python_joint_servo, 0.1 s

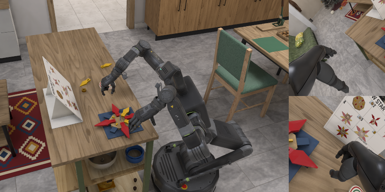R joints 151 53 -107 112 89 -70 50, 569 -199 877, 0 1 -100, 98 18 0, 23, tips 15 20 124, 15 74 125, 6 43 74, -10 40 66, -22 39 59. L joints 163 60 -81 95 99 -110 37, 459 327 1083, 0 0 -100, -100 0 0, 96, tips 15 12 123, 21 -106 124, 4 -106 125, -13 -107 122, -28 -104 102. Torso joints 64. Base. Camera 719 1315 2103, -20 -75 -63, -98 21 5
right.servo_j([2.636, 0.932, -1.871, 1.954, 1.550, -1.214, 0.869])
right.gripper.move(0.023)
right.move_thumb(0.015, 0.020, 0.124)
right.move_index(0.015, 0.074, 0.125)
right.move_middle(0.006, 0.043, 0.074)
right.move_ring(-0.010, 0.040, 0.066)
right.move_little(-0.022, 0.039, 0.059)
left.servo_j([2.851, 1.050, -1.416, 1.662, 1.736, -1.923, 0.652])
left.gripper.move(0.096)
left.move_thumb(0.015, 0.012, 0.123)
left.move_index(0.021, -0.106, 0.124)
left.move_middle(0.004, -0.106, 0.125)
left.move_ring(-0.013, -0.107, 0.122)
left.move_little(-0.028, -0.104, 0.102)
torso.move(0.064)
base.move(0.000, 0.000, 0.000)

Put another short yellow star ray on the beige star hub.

right.servo_j([2.641, 0.970, -1.932, 1.858, 1.476, -1.270, 0.938])
right.gripper.move(0.024)
right.move_index(0.015, 0.073, 0.125)
right.move_ring(-0.010, 0.040, 0.065)
